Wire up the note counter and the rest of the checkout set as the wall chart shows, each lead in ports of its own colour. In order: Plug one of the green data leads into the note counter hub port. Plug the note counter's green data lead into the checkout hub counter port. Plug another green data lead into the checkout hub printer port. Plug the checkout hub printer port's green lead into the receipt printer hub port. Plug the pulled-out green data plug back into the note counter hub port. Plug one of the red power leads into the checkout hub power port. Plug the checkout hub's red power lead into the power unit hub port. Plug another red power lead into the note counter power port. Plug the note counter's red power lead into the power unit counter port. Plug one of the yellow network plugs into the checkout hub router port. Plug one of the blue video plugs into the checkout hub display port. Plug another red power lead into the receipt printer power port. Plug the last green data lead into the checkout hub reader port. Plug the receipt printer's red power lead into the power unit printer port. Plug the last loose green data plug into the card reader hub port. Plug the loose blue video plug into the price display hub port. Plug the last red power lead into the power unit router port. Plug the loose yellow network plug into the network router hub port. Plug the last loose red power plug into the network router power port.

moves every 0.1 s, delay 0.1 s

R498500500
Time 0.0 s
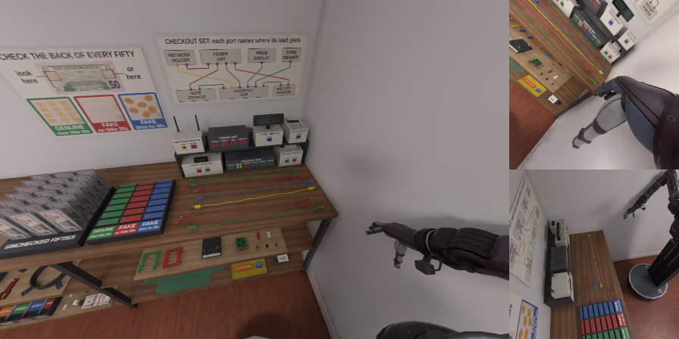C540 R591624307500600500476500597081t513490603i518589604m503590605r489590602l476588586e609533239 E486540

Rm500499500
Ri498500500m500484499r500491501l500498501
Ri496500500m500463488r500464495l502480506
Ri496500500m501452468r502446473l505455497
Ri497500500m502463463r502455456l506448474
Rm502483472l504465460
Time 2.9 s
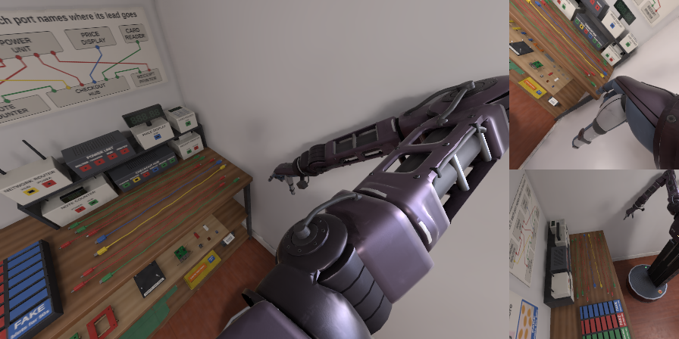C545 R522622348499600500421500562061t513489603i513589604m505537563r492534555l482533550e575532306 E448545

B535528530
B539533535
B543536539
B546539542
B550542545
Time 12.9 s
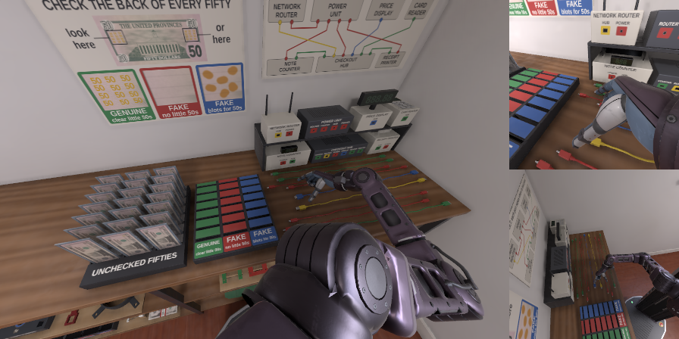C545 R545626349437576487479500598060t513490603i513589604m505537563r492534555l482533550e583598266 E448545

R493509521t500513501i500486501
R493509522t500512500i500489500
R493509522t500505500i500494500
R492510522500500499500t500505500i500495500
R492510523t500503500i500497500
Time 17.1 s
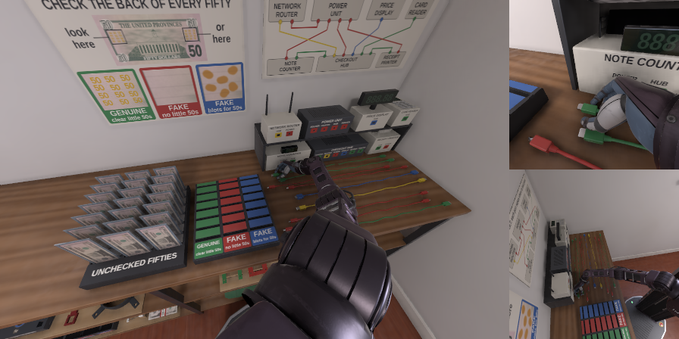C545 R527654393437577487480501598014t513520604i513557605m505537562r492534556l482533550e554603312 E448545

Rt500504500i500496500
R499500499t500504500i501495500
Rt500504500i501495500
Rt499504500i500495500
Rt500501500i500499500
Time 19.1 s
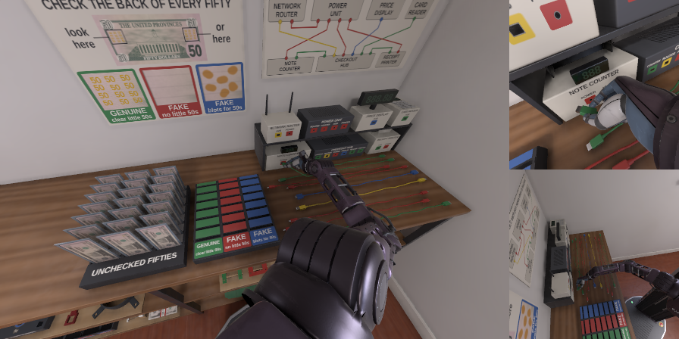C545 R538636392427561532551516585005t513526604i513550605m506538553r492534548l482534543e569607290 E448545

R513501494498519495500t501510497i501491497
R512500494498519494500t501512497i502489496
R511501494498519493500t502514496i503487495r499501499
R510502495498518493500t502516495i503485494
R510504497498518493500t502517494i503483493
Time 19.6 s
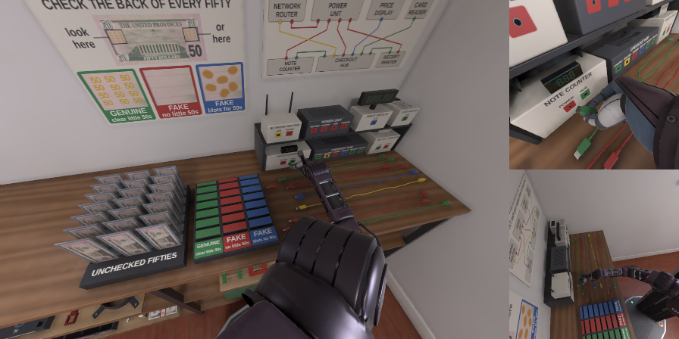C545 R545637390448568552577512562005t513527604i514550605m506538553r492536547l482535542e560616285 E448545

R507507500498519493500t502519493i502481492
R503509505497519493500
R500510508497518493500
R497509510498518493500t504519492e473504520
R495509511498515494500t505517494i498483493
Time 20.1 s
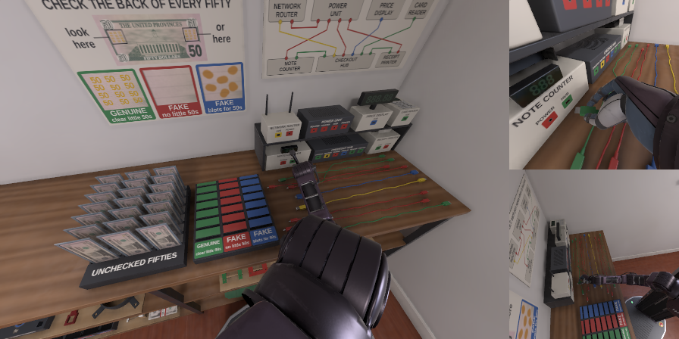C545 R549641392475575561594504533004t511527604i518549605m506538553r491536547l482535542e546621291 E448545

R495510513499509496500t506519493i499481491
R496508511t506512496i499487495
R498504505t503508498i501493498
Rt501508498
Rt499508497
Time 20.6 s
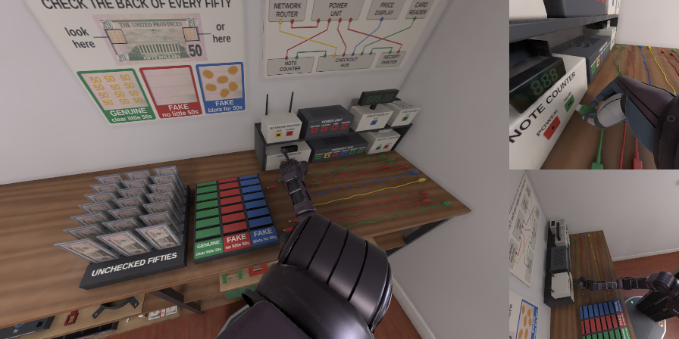C545 R548645397486576563598500522005t516527604i513550605m506538553r491536547l482535542e541621296 E448545

Ri501492497
Rt499508498
hold
R500499499
hold
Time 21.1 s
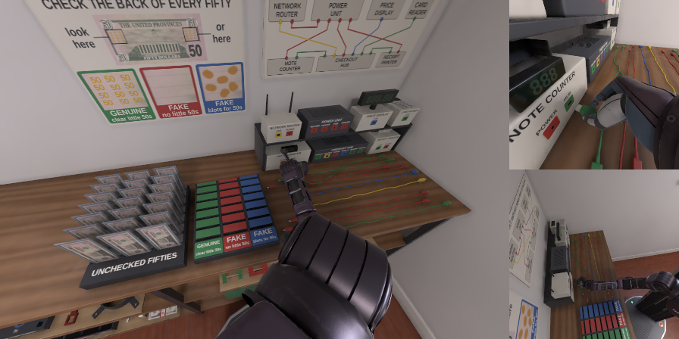C545 R548645396486577563598500522005t515526604i513550605m506538553r491536547l482535542e541621296 E448545

hold
hold
R501499503500499499500
R501499506499498498500
R501500507499498497500t499508497
R501500507499498497500
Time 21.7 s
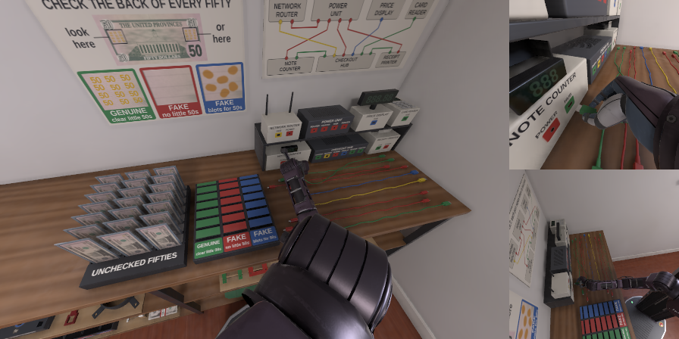C545 R549645398486577562597499524005t515526604i513550605m506538553r491536547l482535542e542620298 E448545

R500499506
R499499505
R498499505
R498499504
R498500503
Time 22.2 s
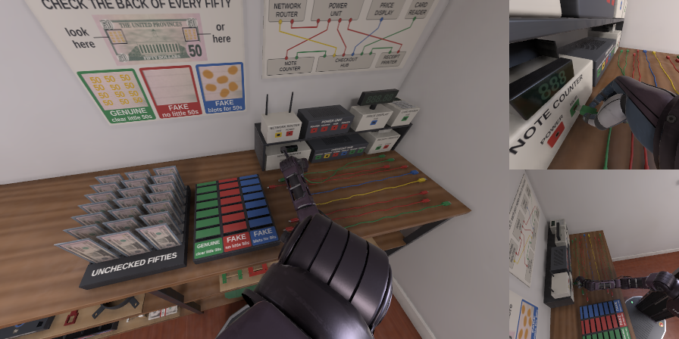C545 R549645402487578561597497525005t514526604i513550605m506538553r491536547l482535542e541618301 E448545

R498499502500501501500
R499499502500503502500
R498499502500503502500
R498500502499503502500t501510497i502489496
R498500501499502502500t501512497i502487496
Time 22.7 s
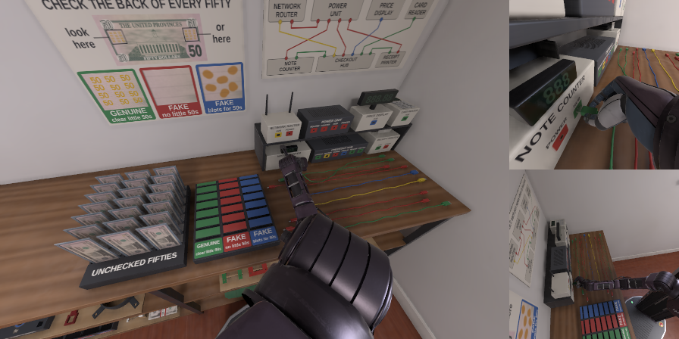C545 R549645403487578561598499522005t512527604i513551605m506538553r491536547l482535542e539618303 E448545

Rt502513496i502485494
Rt503515495i503483493
Rt504517494i504481492
Rt504518494i504480492
hold
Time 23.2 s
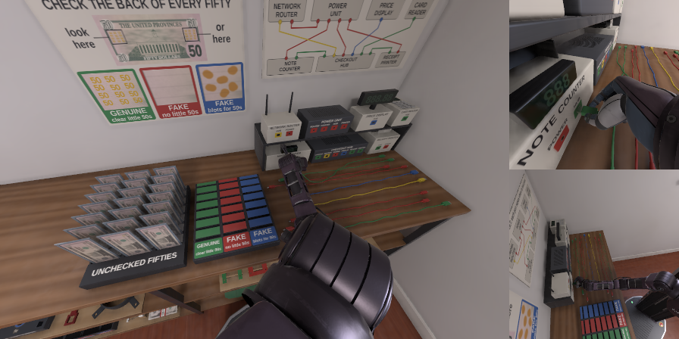C545 R549645403487578561598501520003t512528603i519550605m506538553r491536547l482535542e539618304 E448545

Rt503516495i496484493
Rt504510497i502489496
Rt504512496i502487495
Rt504511497i502489496
Rt504509498i501491497
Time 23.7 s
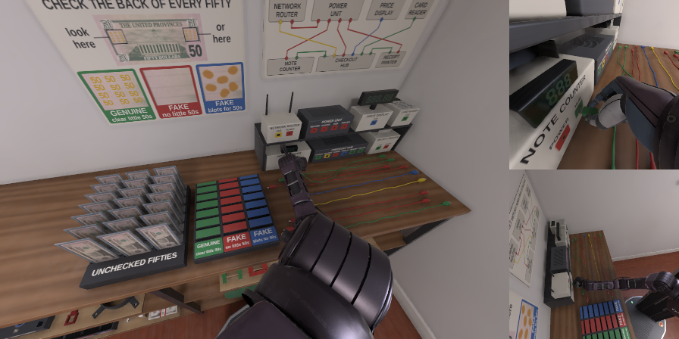C545 R548645403487578561598501520004t510527604i513550605m506538553r491536547l482535542e539618304 E448545

Rt503508498
R498500500t504513496i502487495r500500501l500500501
R497500501t505521492i503480491m500500501
R496500502
R495500503t505523491i503477489m499500500
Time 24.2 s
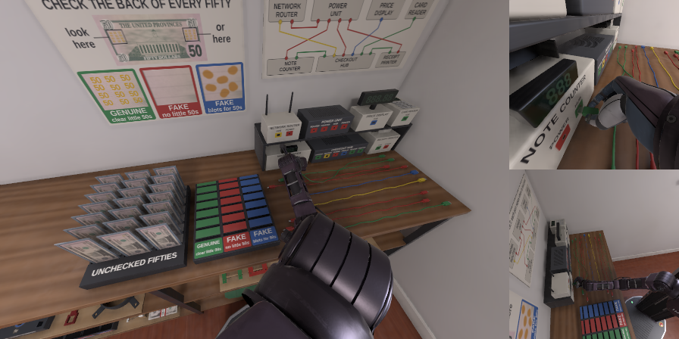C545 R548645403487578561598501520004t509528604i514550605m506538553r491536548l481535543e538618304 E448545

R495501504t506526489i505474487m500500499r500500499
R495501505t508528487i506471484
R495501506t509530485i506468481
R495501506
R495501506
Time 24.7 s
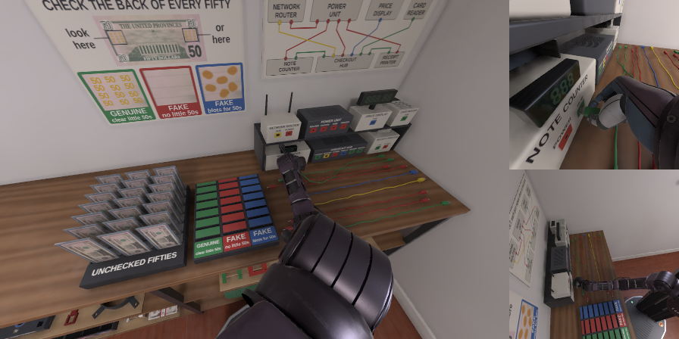C545 R547645405487578561598501520002t506530603i513550605m506538552r491536547l481535543e537617306 E448545

Rt512529485
hold
hold
R496501500t515526488i506470483
R497501497t515523490i505473486
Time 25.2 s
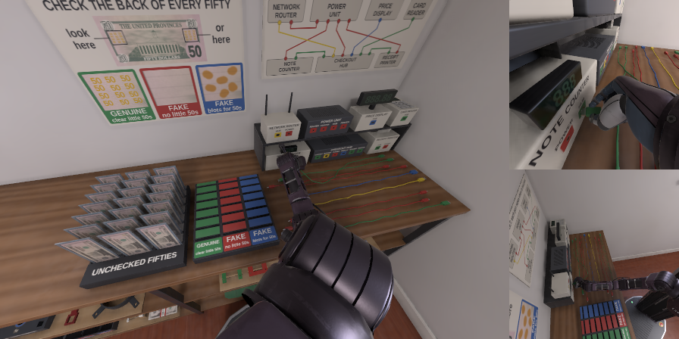C545 R547645405487578561598500520001t504531602i514550605m506538552r491536547l481535543e537617306 E448545

R499501495t515521491i505475487
R501500493t513521492i504476489
R503499492t510521492i504478490
R503499491t505518493i503481492l500500499
R503499490502500500500t501511497i502489496
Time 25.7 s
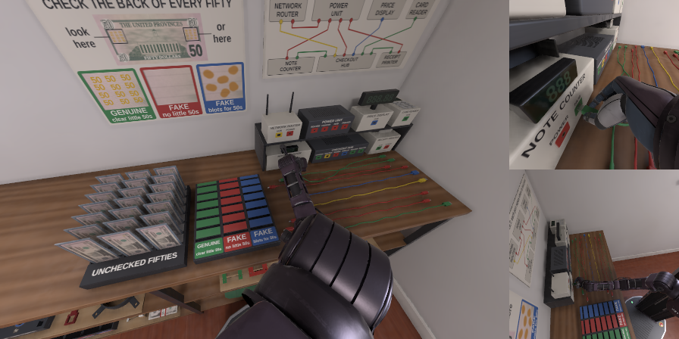C545 R549645401487578561598501520004t515527604i513550605m506538552r491536547l481535543e539619301 E448545

R504500490503499500500t499508498i499490497
R502500493t503508498i494489496
Rt503509497i498490496l501500500e505499498
Ri500491497
R500499500
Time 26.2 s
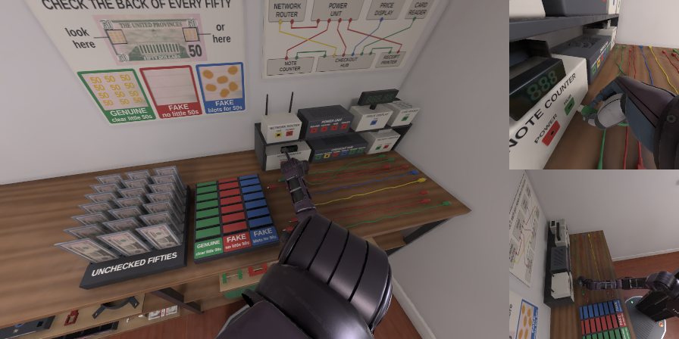C545 R550645398486577563598500521005t514526604i513550605m506538552r491536547l481535542e542620298 E448545

Rt500510497
hold
hold
Rt500509498
hold
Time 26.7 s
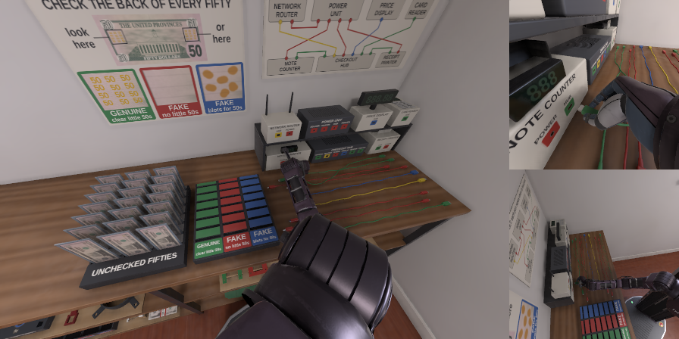C545 R550645398486577563598500521005t513526604i513551605m506538552r491536547l482535542e542620298 E448545

R499499500499499499500
R499500502498496498500
R499500503497493497500
R499500504497492496500t500509498i502490497
R499500503497494497500
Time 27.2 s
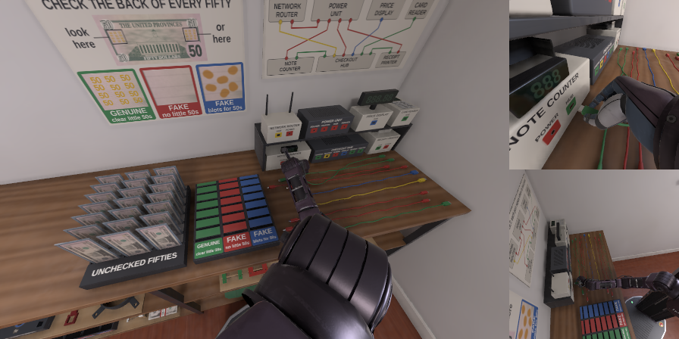C545 R550645399485579559596498528005t512526604i513551605m506538552r491536547l482535542e544619299 E448545

hold
hold
hold
R501500502
R503501505
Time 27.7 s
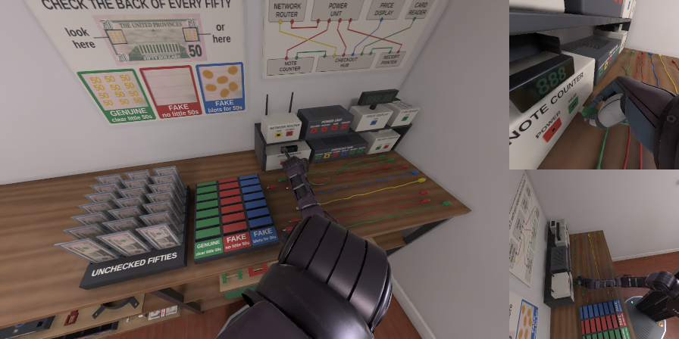C545 R550645400484581557595497532005t511526605i514550606m506538552r491536547l482535542e544618300 E448545

R502501506
R499500505
R498499504
R498498504
R498499503
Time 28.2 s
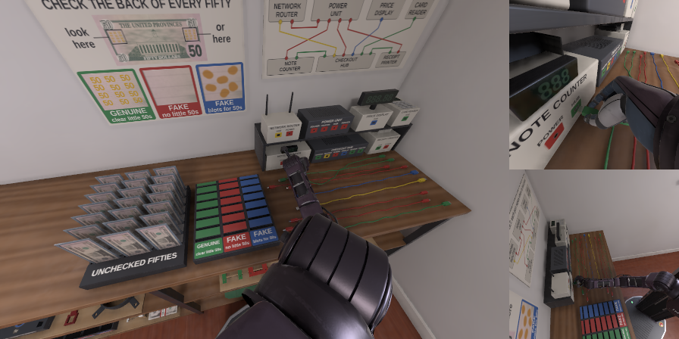C545 R550646403484581557595497532005t510526605i514550605m506538552r491536547l482535542e543617303 E448545

R498499502500501501500t501510497i501490496
R498499502500502502500t503512496i502488495
R498499502500502502500t503515495i502486494
R497499502500502501500t504517494i502485494
R497499501500502501500t505519493i503483493
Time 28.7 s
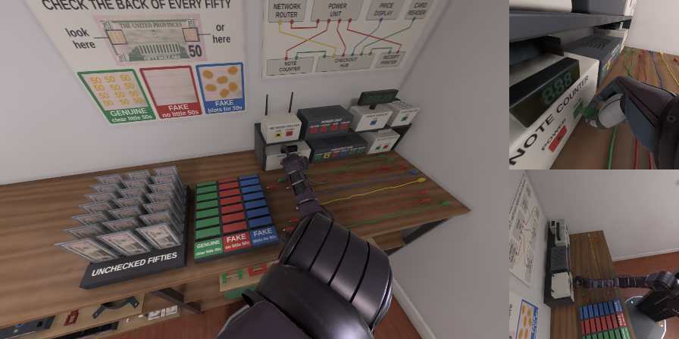C545 R550646404483580557596499529005t508526604i513549605m506538552r491536547l482535542e542616304 E448545

R497499501499502502500t506521493i504481492
R496500502499502502500t506520493
R496500502500502501500
R497500501500502501500t507520493
hold
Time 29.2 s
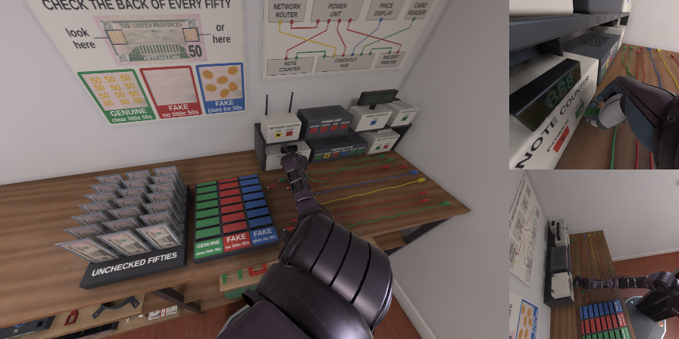C545 R549645404484581557597501525004t507527604i513549605m506538552r491536547l482535542e540616305 E448545

hold
R499500499
R500500497
R501500495
R501499493501501500500t506518494i503483493
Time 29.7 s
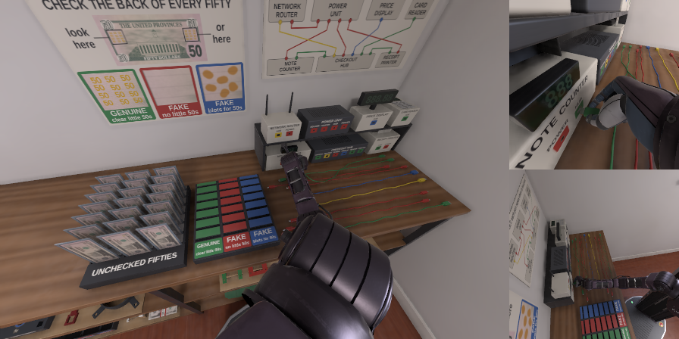C545 R549646403484581557597502525004t508527604i513549605m506538552r491536547l482535542e541617304 E448545

R501499490504502500500t505511497i502489496
R501499489506503499500t505509498i502491498
R501500492505502499500
Rt503510497
Ri501490496
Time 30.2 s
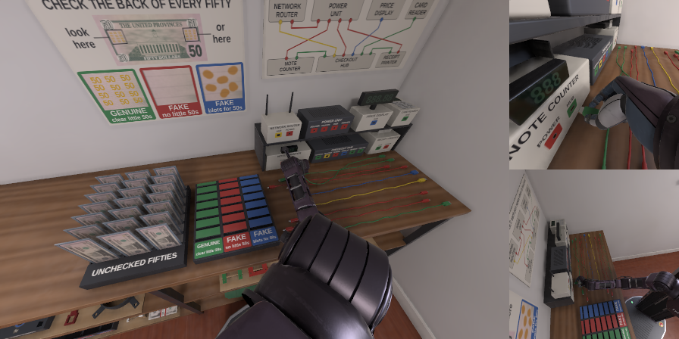C545 R550645400486577562598500522005t511526604i514550606m506538552r491536547l482535542e541620299 E448545

hold
R499499499500501500500
R498498500498502500500
R497498501496503500500
R496498502495503501500t501510498
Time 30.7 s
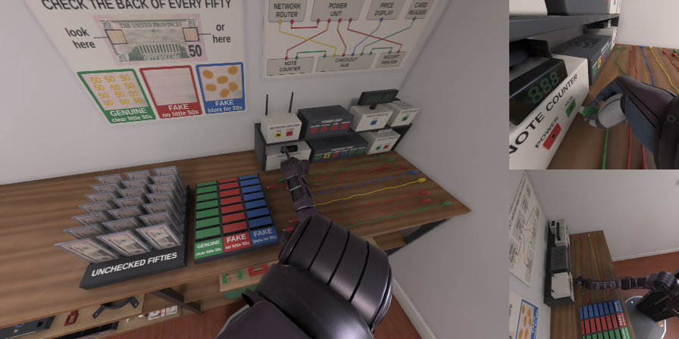C545 R550645400487578561598500520005t511526604i514550605m506538552r491536547l482535542e540619301 E448545

R496498501495503501500
hold
R499499499499501500500
hold
hold
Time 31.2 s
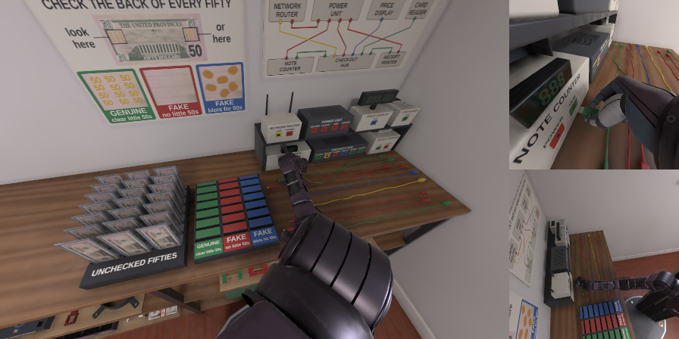C545 R549645400489581558599502516005t510526605i514550605m506538552r491536547l482535542e538618303 E448545

R500499502
R500499504
R499499505
R498499505
R498499504
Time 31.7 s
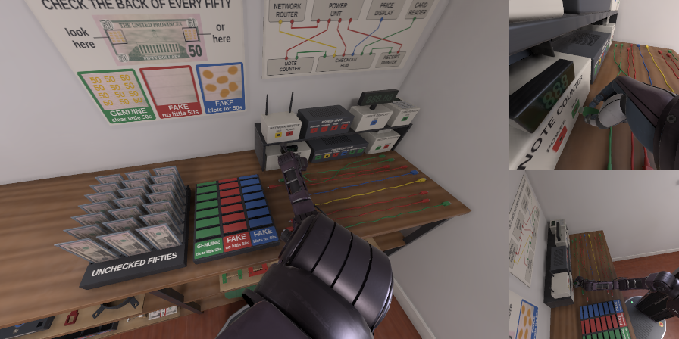C545 R549645402489581557599502516005t510526605i514550605m506538552r491536547l482535542e538617305 E448545

R498499504
R498499503
R498499502
R498499502t502511497i501489497
R498500502t503513496i502487496
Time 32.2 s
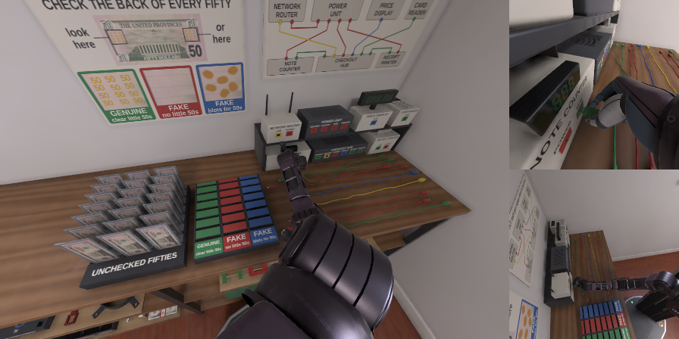C545 R548645404489581557599502516005t509526604i513550605m506538552r491536547l482535542e537616307 E448545

R498500502t503515495i502485494
R497500502t504517494i503482492
Rt505518493i504480491
Rt505520493i504478491
hold
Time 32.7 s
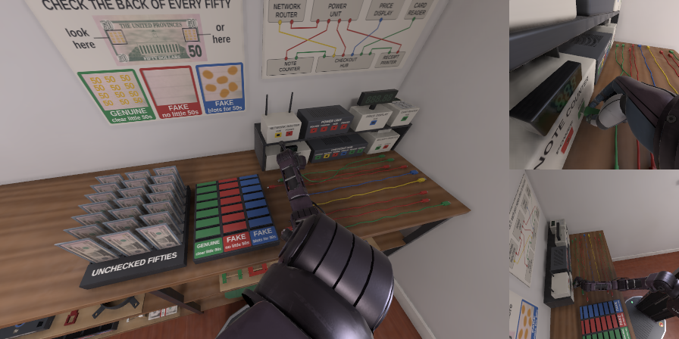C545 R548645404489581557599502516004t508528604i513550605m506538552r491536547l482535542e536616308 E448545

Rt505519493i504479491
Rt506523491i505475487
R497500502t507530485i506468480
R496500503t508531484i507467480
R495500504t508532484
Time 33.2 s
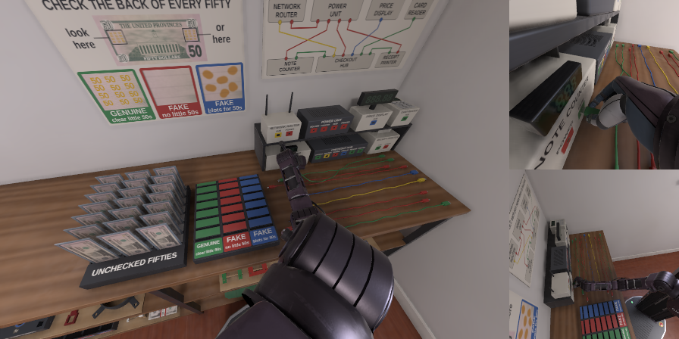C545 R548645405489581557599502516003t507529603i513550605m506538552r491536547l482535542e536616308 E448545

R494500505
R494500506
R493500507
R494500508
R494501508
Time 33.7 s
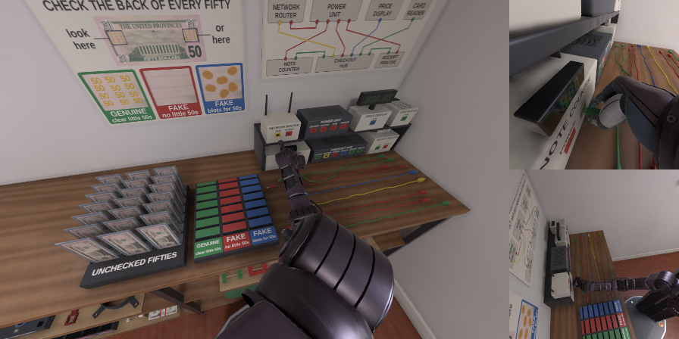C545 R547645406489581557599502515002t504530603i513551605m506538552r491536547l482535542e535615310 E448545

Rt512529485
hold
Rt514527487
hold
Rt515523489i507467481
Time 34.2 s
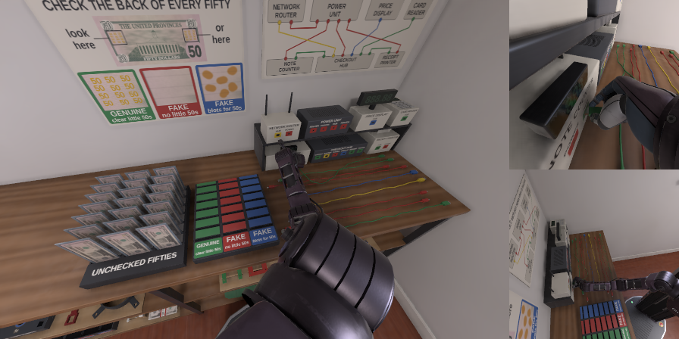C545 R547645407489581557599502516000t503533601i514552606m506538552r491536547l482535542e534615310 E448545

R496500500t515520492i506469484e504500499
R497500496t515518493i505471486e506502495
R498500493t514517494i505473487
R499499492t513517494i505474488
R501499491t508518493i504475488
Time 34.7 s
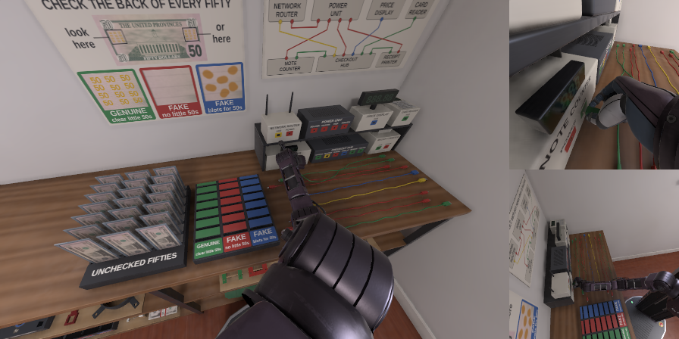C545 R548645404489581557599502516004t512528604i513551606m506538552r491536547l482535542e537616307 E448545

R503499491i504476489
R503498490502499500500t502521492
R503498491505498500500t501518494i503481492
R502500493505497499500t500511496i501487495r500501500
R501501495505497499500t501509497i501490496
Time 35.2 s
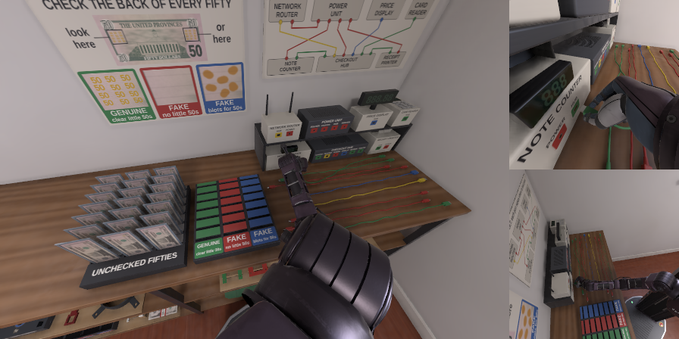C545 R549644401487578561598501519005t512526605i513550605m506538552r491536547l482535542e540619302 E448545

hold
R500499498i502490497
hold
hold
hold
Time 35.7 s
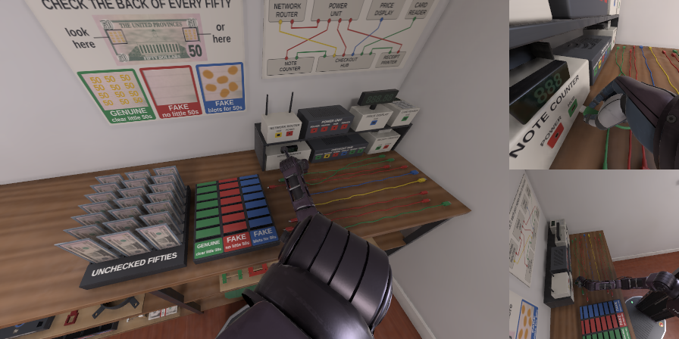C545 R549644400487577563598500521006t512526604i514550605m506538552r491537547l482535542e541620300 E448545

R502500488500499500500
R506501477t500510497
R513509476
R517518483t501512497i502487495
R512522492t502510498i501489496e507501490
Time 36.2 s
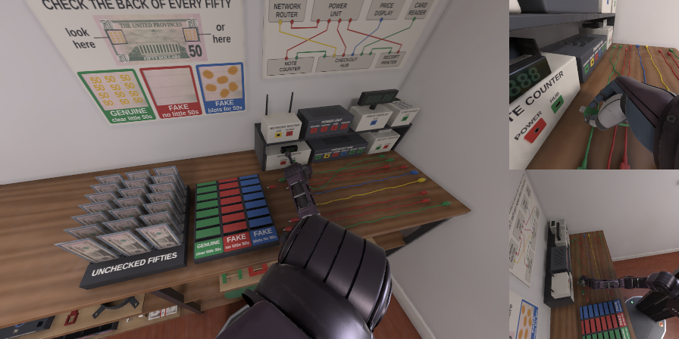C545 R554648392486577563598500522005t510526604i514550605m506538552r491537547l482535542e544622291 E448545

R504519497
R500511499
hold
Rt503512497
Rt503514496i502487496
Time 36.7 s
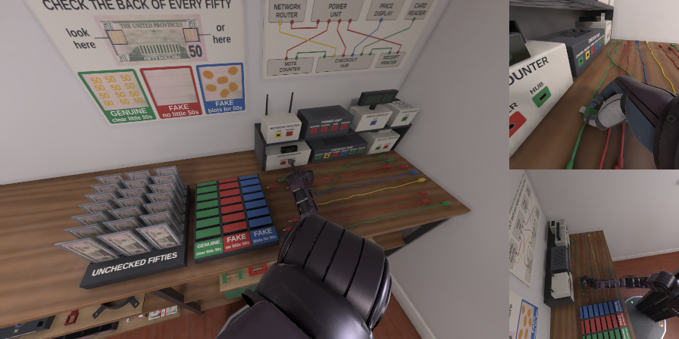C545 R555653391486576563598500521005t511526605i513549605m506538552r491537547l482535542e545623290 E448545

Rt503517495i502485495
R499500500t503518494i503484494
hold
Ri503483493
hold
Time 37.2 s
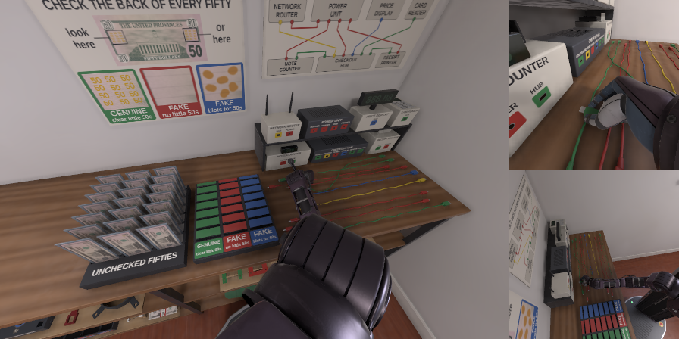C545 R555653391486577563598500521005t511526604i514549606m506538552r491537547l482535542e545623290 E448545

hold
hold
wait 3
Rt503516495i503485494m500500501l500500501
Rt502507498i501495498m500500502r500500502l500500502
R499501500t502496500i500506500m500499505r500497505l501498505
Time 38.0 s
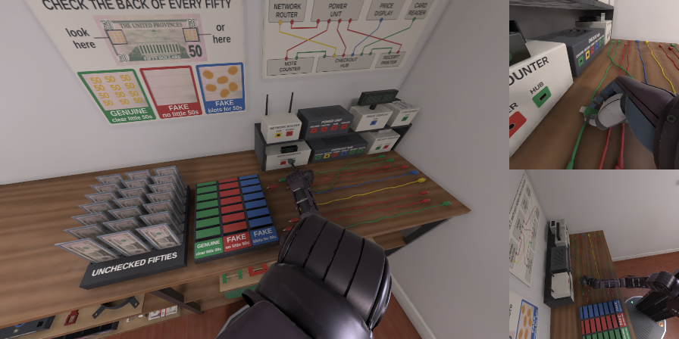C545 R555653391486577563598500521005t511526604i514549606m506538553r491537547l482535543e545623290 E448545

Rt502492500i499511500m500499508r500497507l501498504
Rt501491500i498511499l500499503
Rt500491500i499508500r500500504
Rt500493500i500502500m500500502r500500502l500500501
Rl500500501
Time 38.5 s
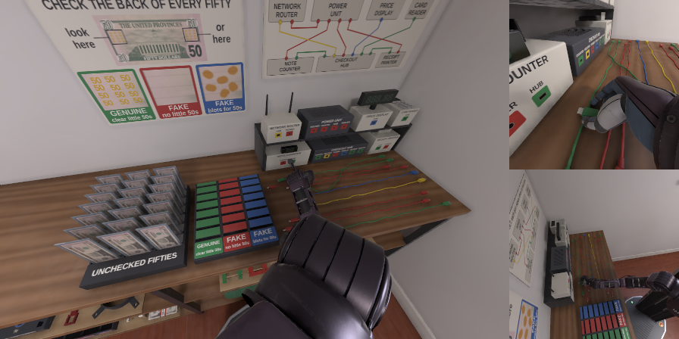C545 R555654391486577563598500521018t513518604i512561605m506537561r492534554l482534547e545623290 E448545

Rt500499500i500499500m500500501l500500501
Rt500502500l500500501
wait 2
Rl501500501
R499499499
R499497499
R500493497l500499501
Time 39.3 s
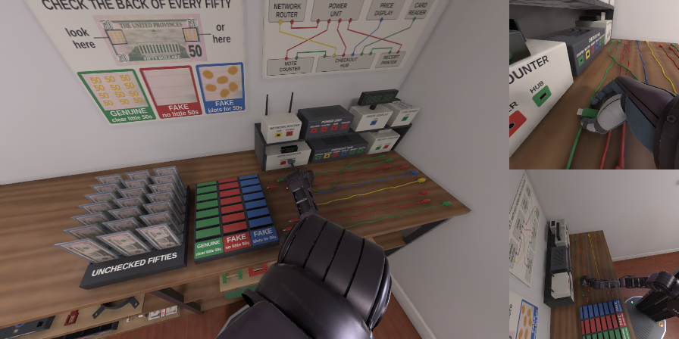C545 R555653391486577563598500521019t513517604i513561605m506537562r492534555l482533549e545623290 E448545

R501489494
R502487489
R502486486
R502488486
R502492489
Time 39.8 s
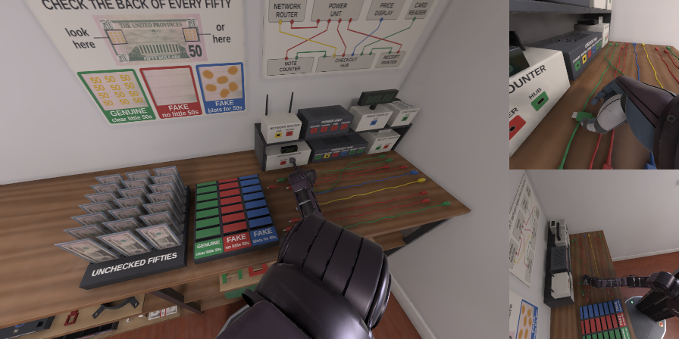C545 R556648386486577563598500521019t513517604i513561605m506537562r492533555l482532550e547623286 E448545

hold
R499499498
hold
hold
R496506508500494499500
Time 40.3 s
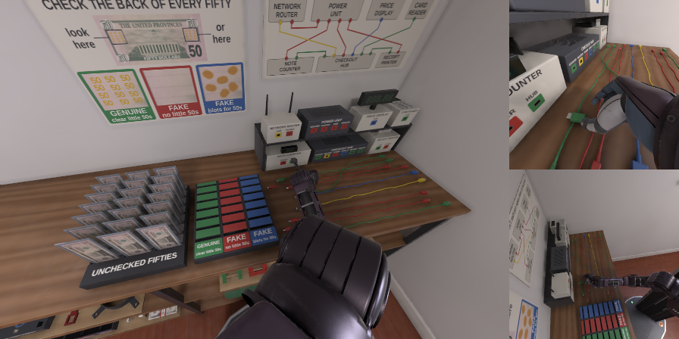C545 R557646384486577563598500521019t513517604i513561605m506537562r492533555l482532550e548624284 E448545

R493513516500488499500
R494517514500489500500
R497515507501494500500
R498510501501497500500
hold
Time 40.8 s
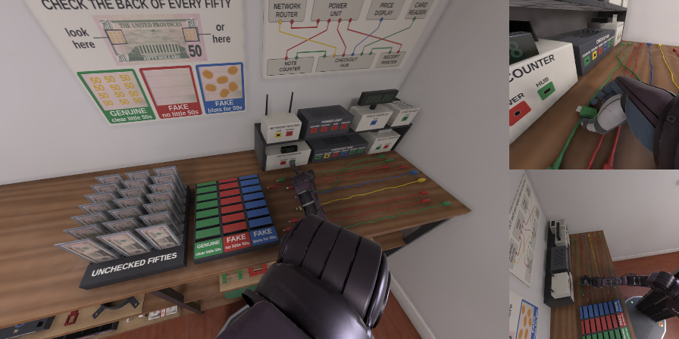C545 R554654389478576561594499535019t513517604i513561605m506537562r492533555l482532550e549622286 E448545

hold
hold
Rt499504500i500495500
hold
Rt500504500i500495500
Rt500504500i500494500
